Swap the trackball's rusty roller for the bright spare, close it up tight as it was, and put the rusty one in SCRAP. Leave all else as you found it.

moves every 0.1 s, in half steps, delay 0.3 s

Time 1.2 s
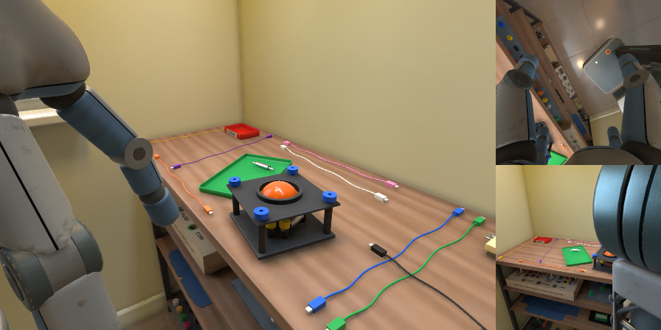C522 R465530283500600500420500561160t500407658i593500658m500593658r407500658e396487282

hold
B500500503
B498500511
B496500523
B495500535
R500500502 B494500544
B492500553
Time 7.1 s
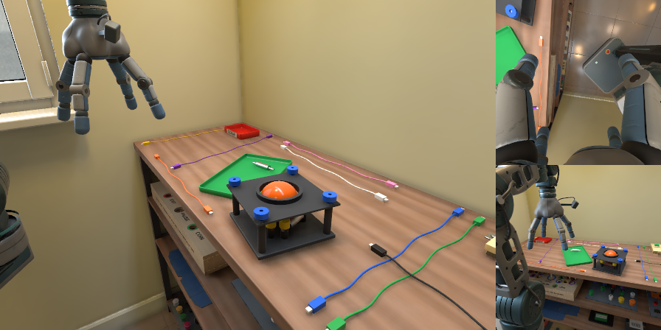C522 R432530391500600500401500510160t500407658i593500658m500593658r407500658e374487353

B535497417
B534497420
B533497423
B532497426
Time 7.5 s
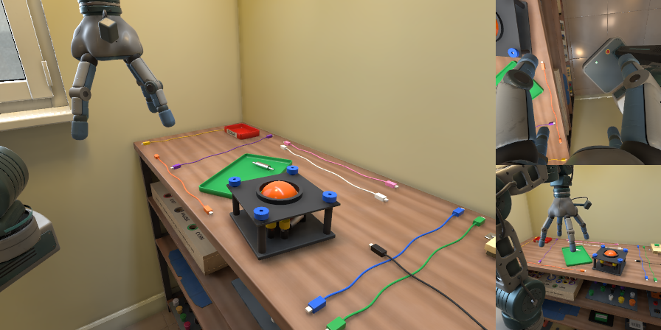C522 R441530382500600500406500535160t500407658i593500658m500593658r407500658e375487361

B531497429
B530497432
B528497437
B526498442
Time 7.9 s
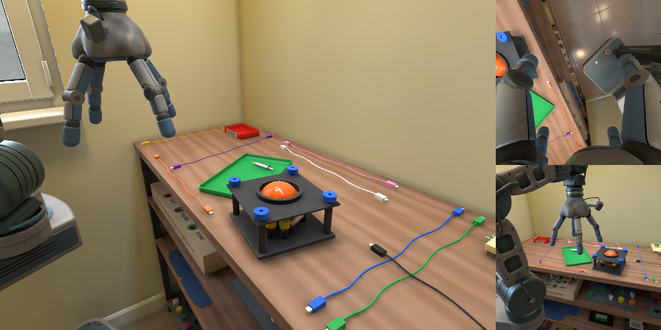C522 R446530371500600500418500557160t500407658i593500658m500593658r407500658e377487367

B523498447
B521498450
B519498454
B517498461
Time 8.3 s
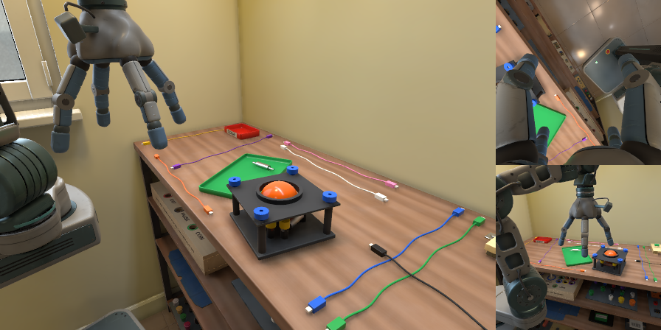C522 R449530363500600500430500571160t500407658i593500658m500593658r407500658e381487371

B514498468
B512499473
R500500502 B509499479
B506499484
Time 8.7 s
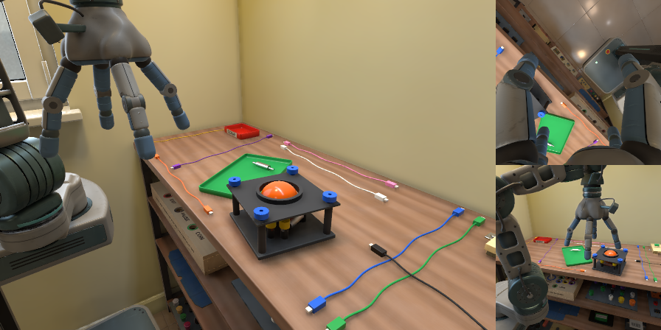C522 R450530356500600500440500580160t500407658i593500658m500593658r407500658e384487374

B503499490
hold
hold
B500500500
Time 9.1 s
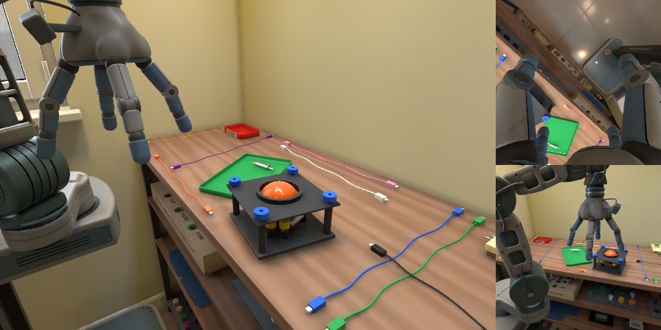C522 R451530354500600500445500583160t500407658i593500658m500593658r407500658e385487375

R500492500e500492500
R500478500e500478500
R500462500e500464500
R500450500e502458500
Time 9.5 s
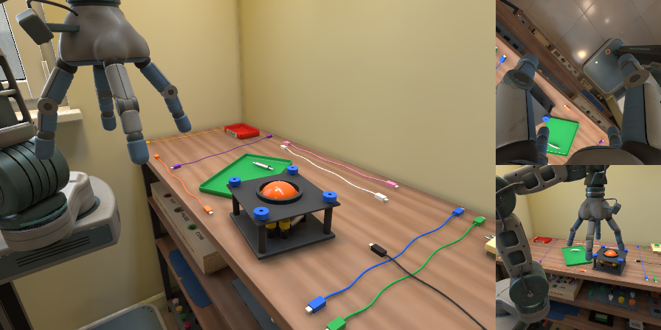C522 R451530354500600500445500583160t500407658i593500658m500593658r407500658e385487375

R500448500e504456499
R500454500e502458500
R500462500e498458500
R500476500e496464501
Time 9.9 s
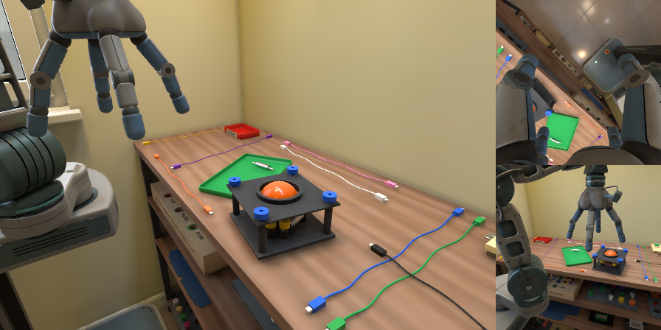C522 R451521354500600500445500583160t500407658i593500658m500593658r407500658e386481375

R500492500
hold
hold
hold
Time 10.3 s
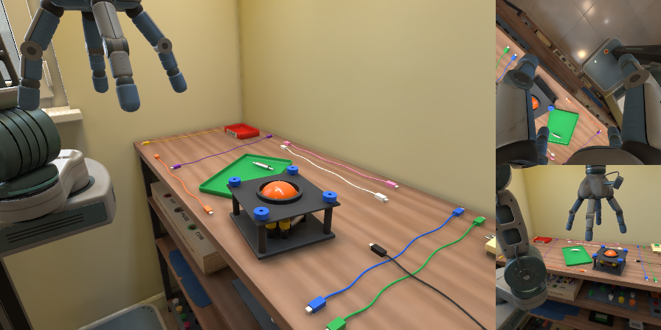C522 R451515354500600500445500583160t500407658i593500658m500593658r407500658e386472375

hold
R502500502
R513504502500506500500
R533510502500518500500
R555518502500530500500e548496505
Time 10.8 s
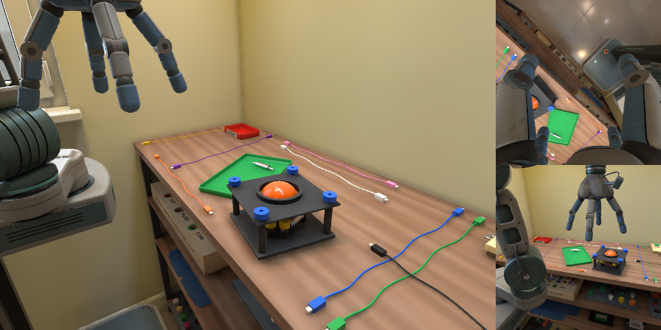C522 R451515354500600500445500583160t500407658i593500658m500593658r407500658e386472375

R574528504500540500500e565496510
R590536512500550500500e580498513
R603542517500558500500e591500518
R610550522500566498500e598502524
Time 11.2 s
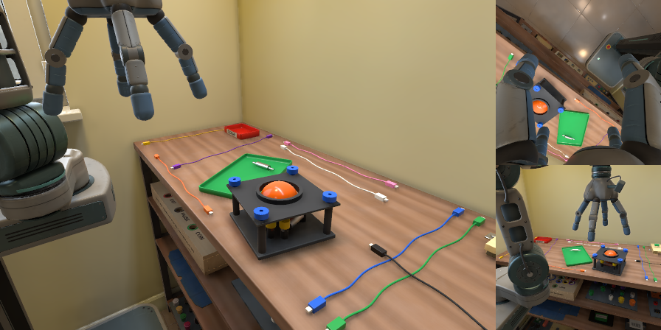C522 R457517354500600500455500589160t500407658i593500658m500593658r407500658e391471376

R611556530498570498500e600502532
R609560537498572498500e599504538
R600564542500572498500e593506541
R590564544500570498500e585510543
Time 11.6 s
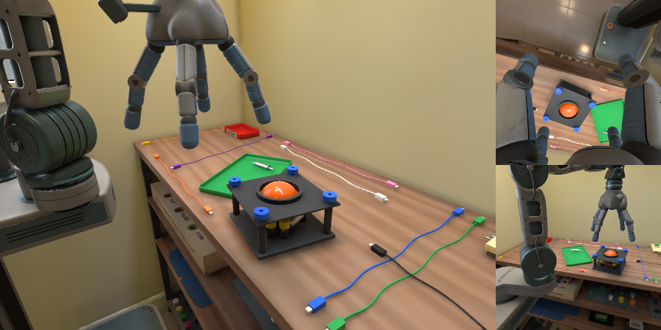C522 R481527358500600500502500600160t500407658i593500658m500593658r407500658e411471379

R576560545500566498500e573510543
R561554543500558498500e561510542
R548546538500548498500e548510538
R534536530500538498500e534508530
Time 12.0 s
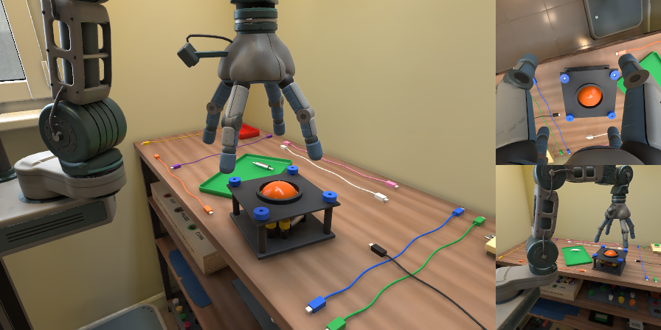C522 R499539365499600500546500589160t500407658i593500658m500593658r407500658e431473387

R522526520500526498500e522506520
R510514510498514500500
R503504504
R500500502
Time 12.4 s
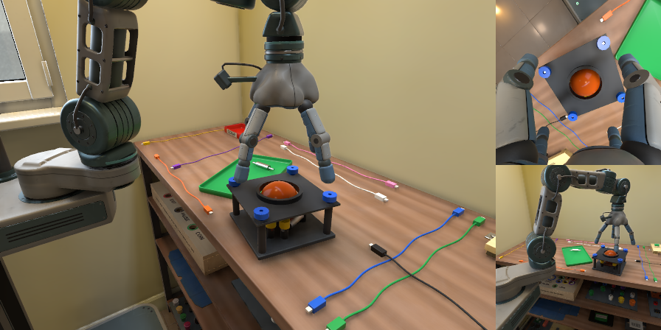C522 R511550374500600500577500564160t500407658i593500658m500593658r407500658e442475395

hold
hold
R502500500500510500500t500508500i492500500m500492500r508500500
R506500499500526500500t500512500i488500500m500488500r512500500
R507500497500546500500t500511500i489500500m500489500r511500500
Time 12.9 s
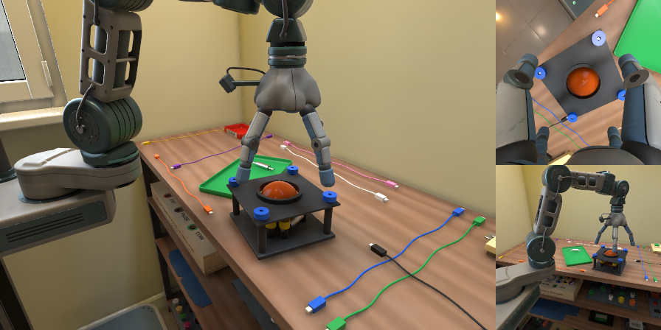C522 R511551375500600500580501561160t500407658i593500658m500593658r407500658e444475396

R511502496500562500500t500511499i490500499m500490499r510500499
R513502495500570498500t500511500i489500500m500489500r511500500
R514502497500572500500t500511500i489500500m500489500r511500500
R511502496500572500500t500512500i489500500m500489500r511500500
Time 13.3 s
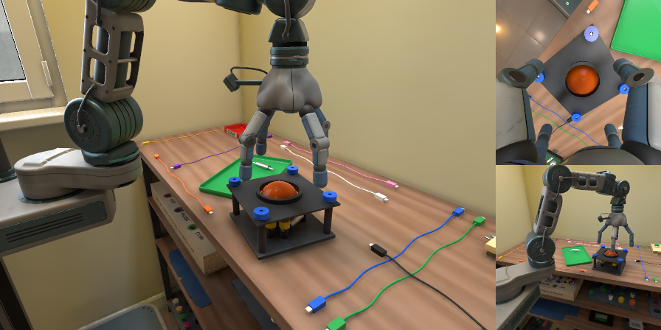C522 R512551374499600500589501545145t500418658i583500658m500583658r417500658e445476397

R511504496500572500500t500511500i489500500m500489500r511500500
R513504495500572498500t500511500i489500500m500489500r511500500
R513504495500572498500t500512500i489500500m500489500r511500500
R513504495500572500500t500512500i489500500m500489500r511500500
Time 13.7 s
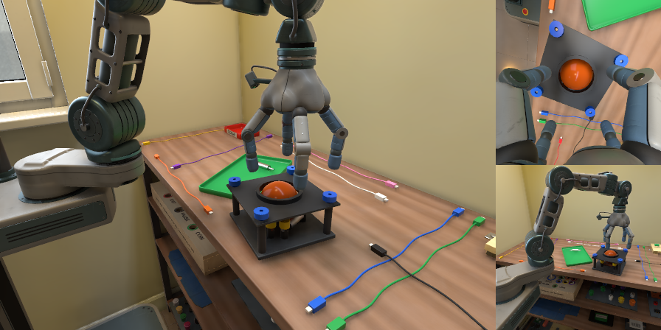C522 R515551373499600500600501494119t500432658i570500658m500570658r430500658e448477398

R513504495500572500500t500512500i488500500m500488500r512500500
R513504495500572500500t500512500i488500500m500488500r512500500
R511504496500572500500t500512500i488500500m500488500r512500500
R511504496500572500500t500513500i487500500m500487500r513500500
